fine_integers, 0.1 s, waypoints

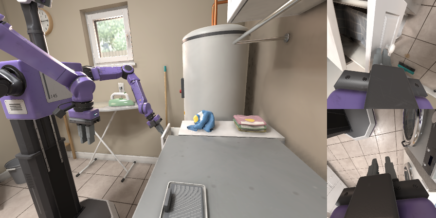R 375 -180 983, -9 0 -100, 100 -2 -9, 21. L 555 306 804, 55 -1 -84, -84 1 -55, 4. Base. Camera 788 -629 1222, -22 94 -25, 98 21 -6
37533,-18046,98295,-22011,-21544,972,2087,55476,30636,80415,-18773,19069,-5707,414,0,0,0

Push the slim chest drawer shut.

37571,-18093,98262,-21997,-21530,983,2015,60750,30431,80442,-18260,18572,-6309,723,-5,0,-1
